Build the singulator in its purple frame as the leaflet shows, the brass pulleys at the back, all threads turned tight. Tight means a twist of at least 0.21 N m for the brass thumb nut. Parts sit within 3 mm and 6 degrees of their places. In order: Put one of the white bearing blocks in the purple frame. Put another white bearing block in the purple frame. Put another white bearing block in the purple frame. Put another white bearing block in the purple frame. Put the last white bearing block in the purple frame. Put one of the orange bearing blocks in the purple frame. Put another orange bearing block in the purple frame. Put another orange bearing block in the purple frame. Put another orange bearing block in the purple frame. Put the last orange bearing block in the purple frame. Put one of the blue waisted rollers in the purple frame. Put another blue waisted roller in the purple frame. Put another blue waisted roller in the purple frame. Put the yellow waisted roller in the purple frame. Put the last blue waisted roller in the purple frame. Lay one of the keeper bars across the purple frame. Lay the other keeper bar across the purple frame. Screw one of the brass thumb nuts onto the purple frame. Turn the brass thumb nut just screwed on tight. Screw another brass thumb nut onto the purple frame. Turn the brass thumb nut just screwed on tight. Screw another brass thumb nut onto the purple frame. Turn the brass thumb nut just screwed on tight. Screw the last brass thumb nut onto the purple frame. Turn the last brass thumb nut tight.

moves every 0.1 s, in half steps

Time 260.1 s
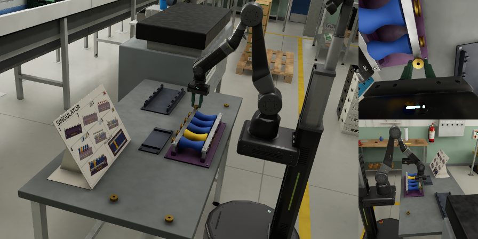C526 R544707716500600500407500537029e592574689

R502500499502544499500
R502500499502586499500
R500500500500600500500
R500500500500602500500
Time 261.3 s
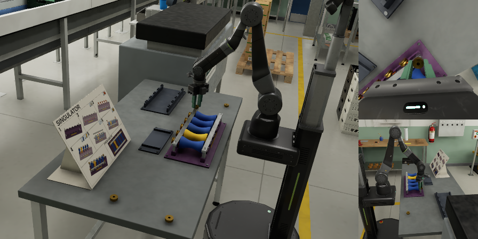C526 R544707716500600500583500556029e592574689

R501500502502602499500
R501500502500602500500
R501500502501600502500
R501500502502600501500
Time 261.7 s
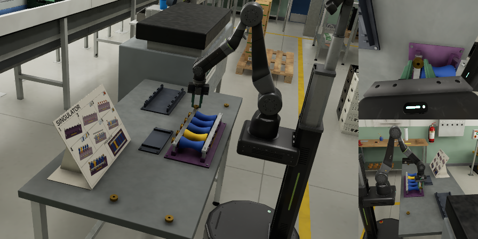C526 R544707716500600500598500481029e592574689

R501500502502602499500
R502500501500602500500
R502500501501600502500
R502500501500600500500
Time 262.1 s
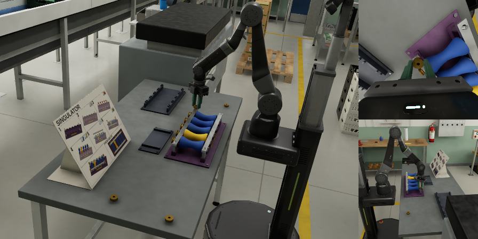C526 R544707716500600500557500418029e592574689

R502500501502602499500
R502500499502594499510
R502500499500558500507
R502500499500520500500
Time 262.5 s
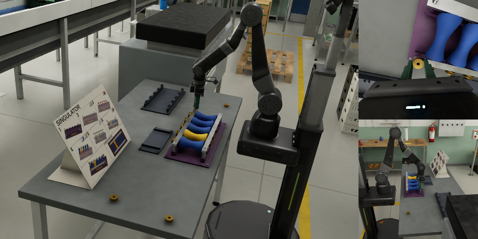C526 R544707716500600500506500400029e592574689

hold
R502500499500492500500
R500498500500454500500
R500498500500414500500
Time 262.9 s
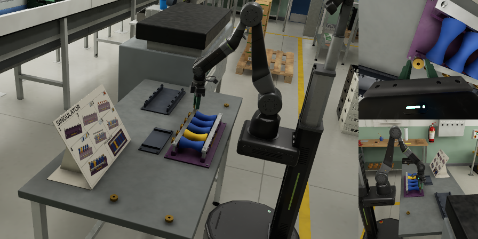C526 R544707716500600500529500404036e591574689

R502500499500396500500
R502500499500394500500
R502498499500394500500
R502498499500392500500
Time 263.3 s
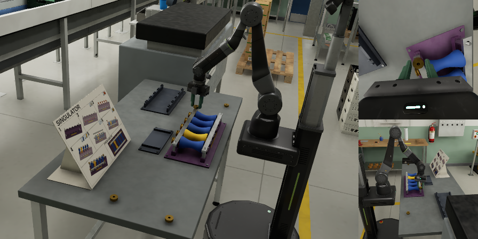C526 R544707716500600500590500456036e591574689

R502500499500392500500
R500500500500394500500
R500498500500394500500
R502498499500394500500
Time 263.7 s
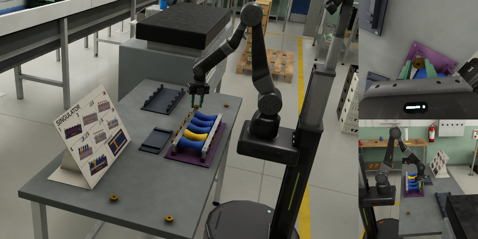C526 R544707716500600501593500536036e592574689

R502500501499394498500
R502500501499392498500
R500500500498392501500
R502498499498394501500
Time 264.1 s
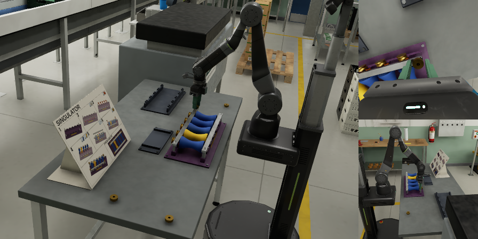C526 R544708716500600500537500593036e591574689

R502498499500394500500
R502500499500394500500
R502500499500394500500
R502498499500394500500
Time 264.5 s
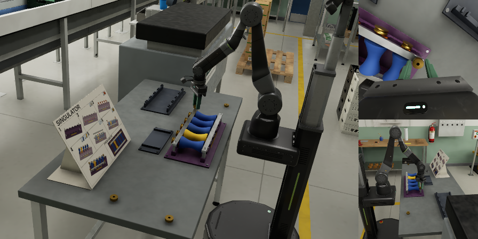C526 R544708716500600500458500591036e591574689

R502498499500392500500
R500500500500392500500
R500500500500394500500
R502498499500394500500
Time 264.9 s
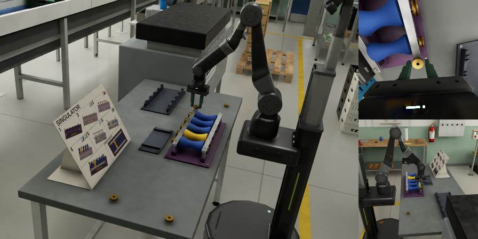C526 R544708716501600500408500540036e591574689

R502498499500394500500
R502500499500394500500
R502500499500392500500
R502500499500392500500
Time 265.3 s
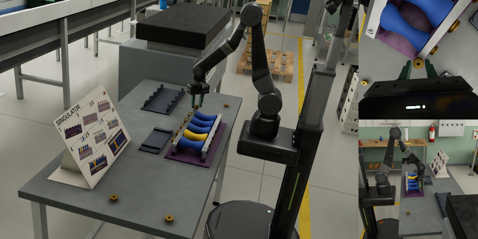C526 R544708716501600500408501460036e591574689

R500498500498394501500
R500498500498402501500
R502500499500440500500
R502500499500480500500
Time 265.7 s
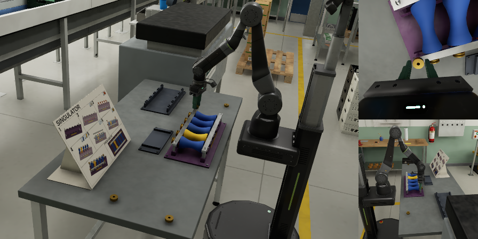C526 R544708716501600500454500411036e591574689

hold
R502498499501500502464
hold
R502498499500500500500
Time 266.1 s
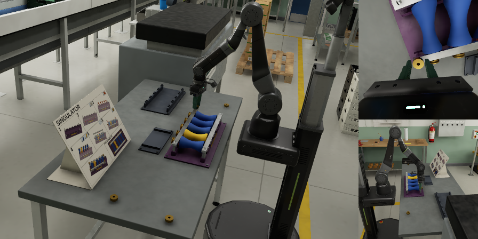C526 R544707716500600500454500411036e592574689

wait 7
R500502500
hold
hold
R500502500500546500500
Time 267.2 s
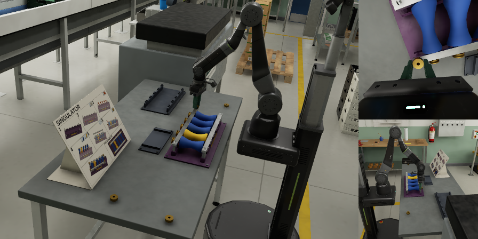C526 R544707716500600500455500411029e591574689

R500502500500592500500
R500502500500606500500
R500502500500608500500
R500502500500608500500
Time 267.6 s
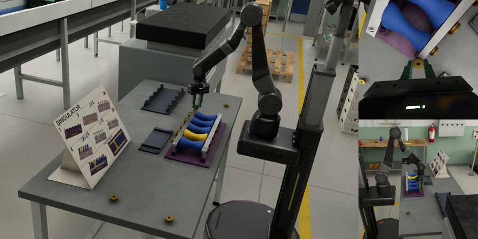C526 R544707716500600500406500466029e591574689

R500502500500608500500
R500502500502608499500
R500502500502608499500
R500502500501608502500
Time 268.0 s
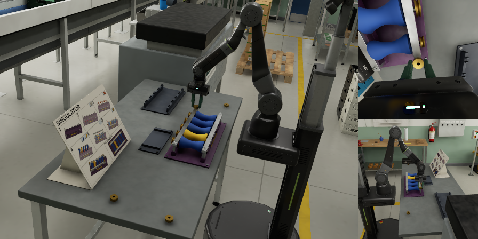C526 R544707716501600500411500546029e591574689

R500502500501608502500
R500502500500608500500
R500502500500608500500
R500502500500608500500
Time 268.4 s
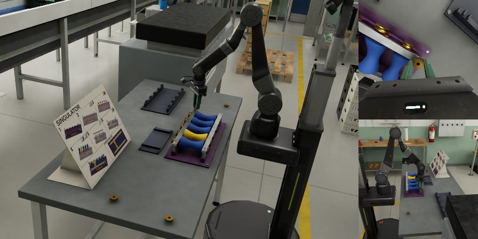C526 R544708716500600500463500593029e591574689

R500502500500608500500
R500502500501610502500
R500502500501610502500
R500502500500608500500
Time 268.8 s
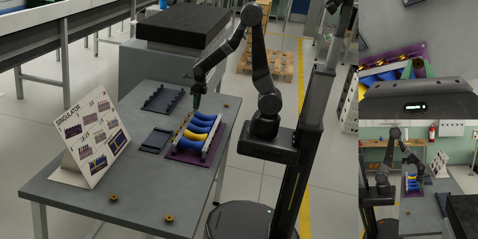C526 R544708716500600500543500590029e591574689

R500502500500608500500
R500502500500608500500
R500502500500608500500
R500502500500608500500
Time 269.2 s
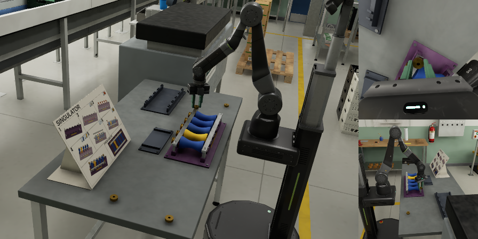C526 R544708716500600500595500530029e591574689

R500502500500608500500
R500502500500608500500
R500502500502608499500
R500502500502608499500
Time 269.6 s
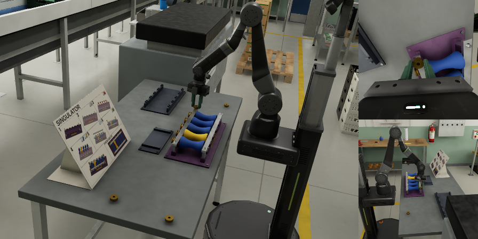C526 R544708716500600500581500442029e591574689

R500502500501608502500
R500502500501608502500
R500502500500602500510
R500502500500564500507
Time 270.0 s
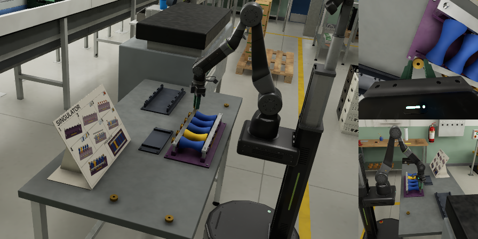C526 R544708716501600500515500401029e591574689

hold
hold
hold
hold
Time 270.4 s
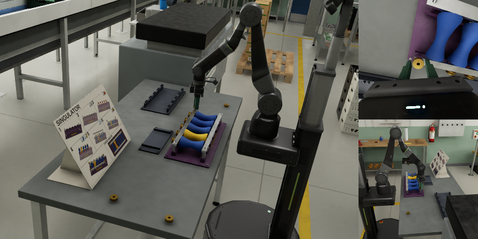C526 R543708716500600500505500400036e591574689

R502498499500494500500
R502498499500456500500
R502500499500414500500
R502500499500396500500
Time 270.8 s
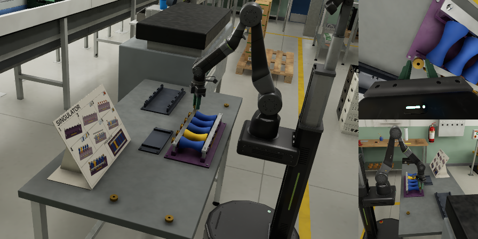C526 R544708716501600500529500404036e591574689

R502498499500392500500
R500498500500392500500
R500500500500394500500
R502500499498394501500
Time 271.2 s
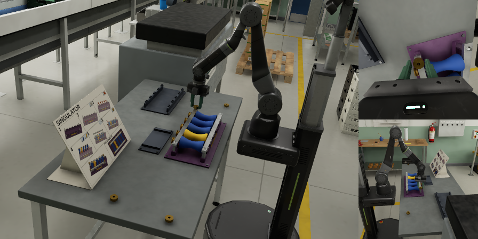C526 R543708716500600501594500465036e591574689

R502498499498394501500
R502498499500394500500
R502500499500394500500
R500500500500392500500
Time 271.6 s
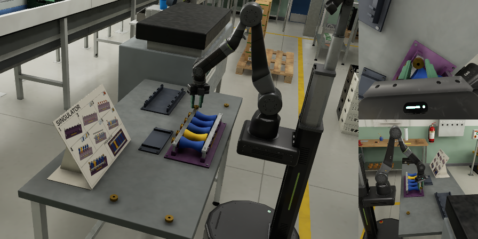C526 R544708716500600500589500545036e591574689

R500500500500392500500
R502498499500394500500
R502498499500394500500
R502500499500394500500
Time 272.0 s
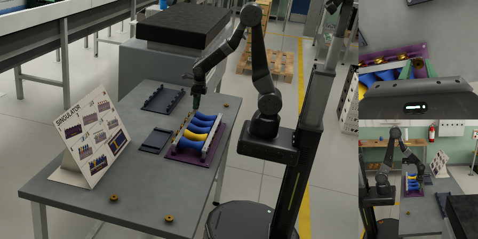C526 R544708716500600500528500596036e591574689

R502500499500394500500
R502500499500392500500
R500498500500392500500
R500498500500394500500
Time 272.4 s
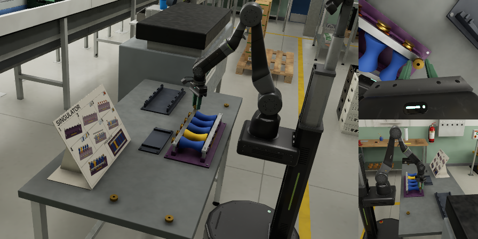C526 R544708716500600500457500590036e591574689

R502500499500394500500
R502500499500394500500
R502498499500394500500
R502498499500394500500
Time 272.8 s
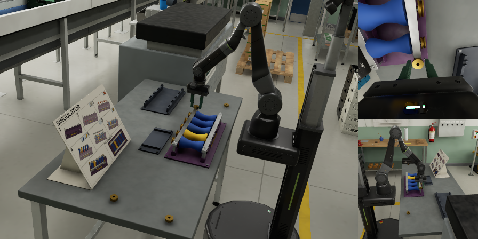C526 R543708716500600500402500521036e591574689

R502500499500392500500
R502500499500392500500
R502500499500394500500
R502498499500394500500
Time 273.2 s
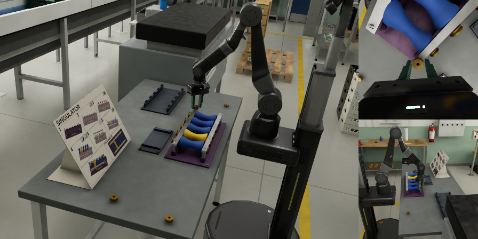C526 R544708716500600500418500442036e591574689

R500498500500400500500
R500498500500438500500
hold
R502500501
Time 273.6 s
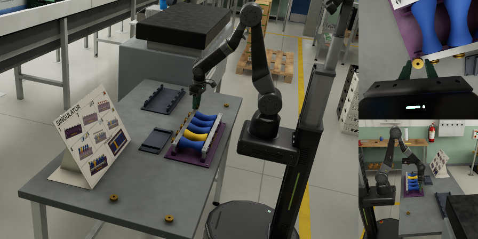C526 R543708716501600500455501411036e591574689

R502500501500500500464
hold
hold
hold
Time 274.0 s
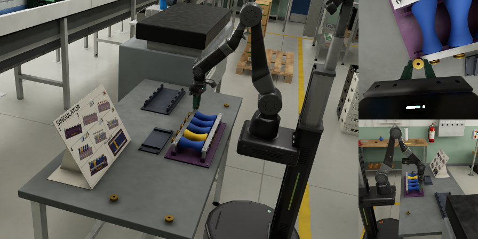C526 R544708716501600500455501411029e591574689

hold
hold
R502500499501546502500
R502500499501592502500
R502500499500606500500
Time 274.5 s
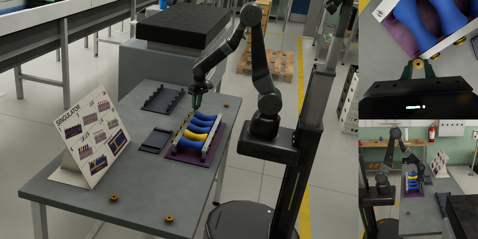C526 R544708716500600501420501439029e591574689

R502500499500606500500
R502500499500606500500
R501500498500608500500
R499500498501608502500
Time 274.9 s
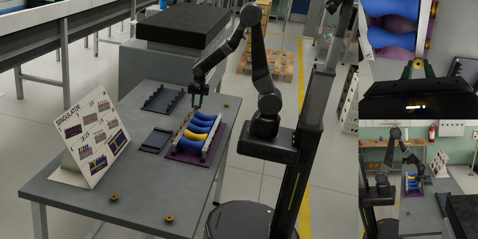C526 R544708716500600500402500517029e591574689

R499500498501606502500
R499500498500606500500
R499500498501608502500
R499500498501608502500
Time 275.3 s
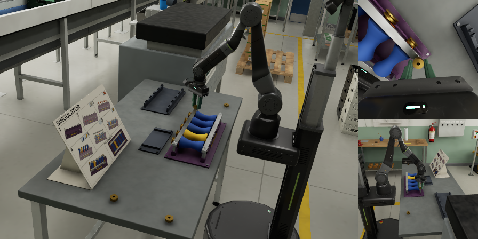C526 R544708716500600500437500578029e591574689

R499500498500606500500
R498500501500606500500
R498500501501606502500
R498500501501608502500
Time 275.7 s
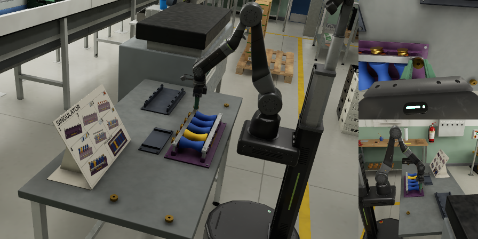C526 R544708716500600500524500597029e591574689

R498500501500608500500
R498500501502606499500
R498500501502606501500
R498500501502606501500
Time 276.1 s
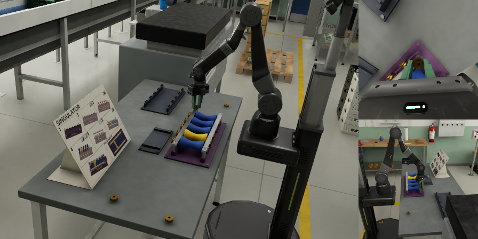C526 R544708716500600500582500557029e591574689

R499500502500608500500
R501500502500608500500
R501500502502606501500
R501500502502606499500
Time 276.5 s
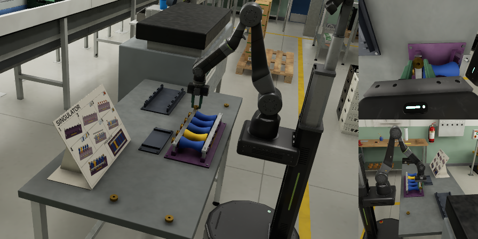C526 R544708716500600500598500478029e591574689

R501500502500608500500
R501500502501608502500
R501500502500606500500
R501500502500606500500
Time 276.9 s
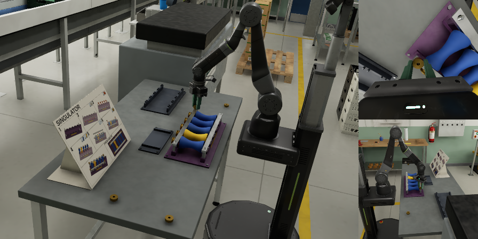C526 R544708716500600500541500409029e591575690

R502500501502600499510
R502500501502562499507
hold
hold
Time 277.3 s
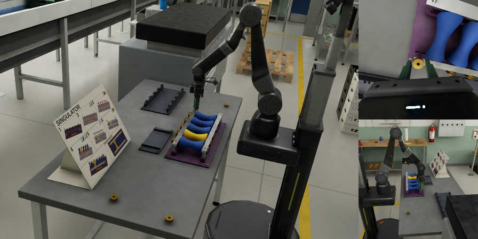C526 R544708716501600500505500400037e590575689

hold
hold
R499498498501492502500
R499498498500454500500
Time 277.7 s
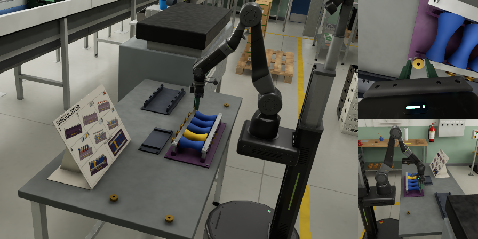C526 R544708716500600500512500401036e591574689

R502498499500414500500
R502500499500398500500
R502500499500394500500
R500500500500392500500
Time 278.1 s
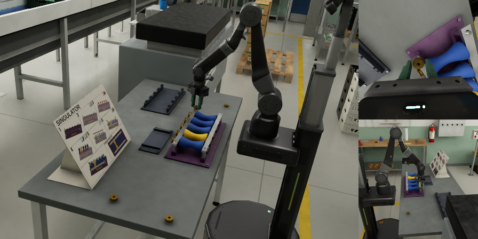C526 R544708716500600501572500431036e591574689

R500498500498394501500
R502498499498394501500
R502498501500392500500
R502500499500392500500
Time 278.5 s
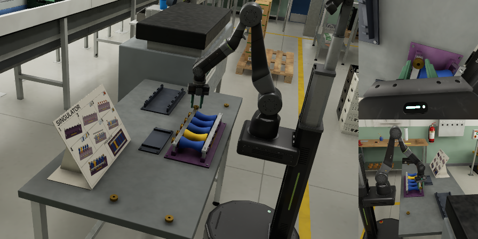C526 R544708716500600500600500506036e591574689

R502500499500394500500
R502500499500394500500
R500498500500394500500
R500498500500394500500
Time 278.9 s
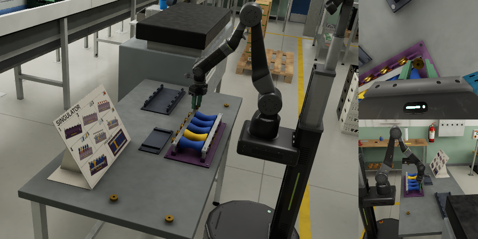C526 R544708716500600500564500577036e591574689

R502500499500394500500
R502500499500394500500
R502498499500392500500
R502498499500392500500
